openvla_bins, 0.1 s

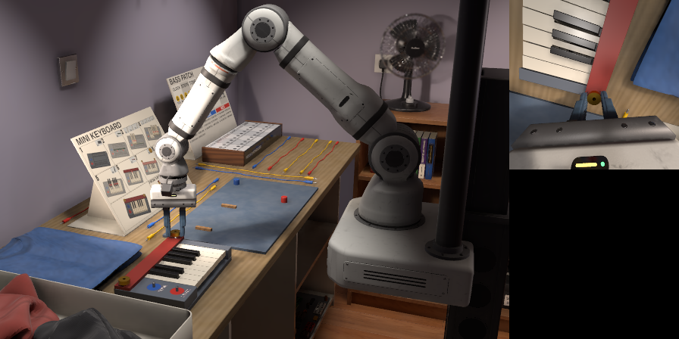R -203 158 1588, 0 95 32, -100 1 -4, 25. Base. Camera 718, 0 -95 -32

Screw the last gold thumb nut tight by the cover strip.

128 128 128 128 168 141 0 128 128 128
